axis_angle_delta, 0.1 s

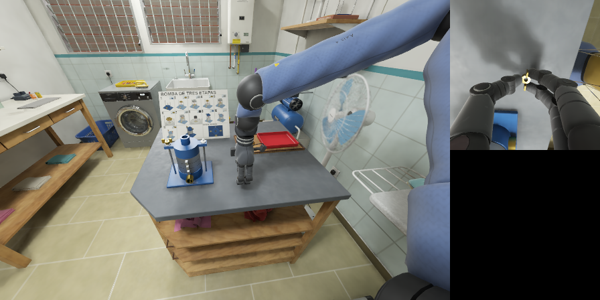R 565 -178 44, 0 0 -100, -100 7 0, 7, tips 0 -16 176, 15 14 178, -15 11 178. Base. Head -12 36. Camera 141 -22 508, 80 -16 -58, -20 -98 0

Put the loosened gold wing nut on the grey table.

position: 0.0 -0.2 -1.5; rotation: -0.37 -0.93 -0.03 0.1; gripper: 0.0; thumb: 0.0 0.5 -0.2; index: 0.0 -0.6 -0.2; middle: 0.0 -0.2 -0.1
base: 0.0 0.0 0.0
head: 0.1 0.0
